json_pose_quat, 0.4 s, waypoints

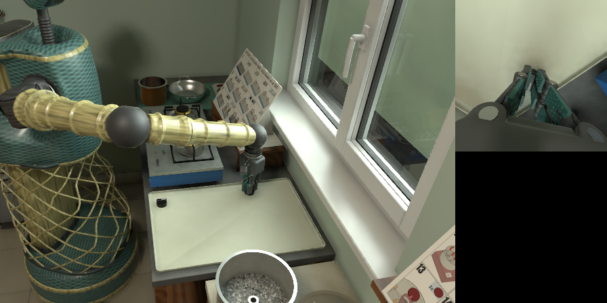R 849 -72 34, 1 1 -100, -84 54 -1, 11. Base. Camera 982 -1243 1006, -16 81 -57, 97 23 5
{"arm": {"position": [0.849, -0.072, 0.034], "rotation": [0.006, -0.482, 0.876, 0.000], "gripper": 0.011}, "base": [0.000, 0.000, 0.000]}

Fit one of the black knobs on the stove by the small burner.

{"arm": {"position": [0.849, -0.072, 0.041], "rotation": [0.002, -0.486, 0.874, 0.001], "gripper": 0.000}, "base": [0.000, 0.000, -0.001]}
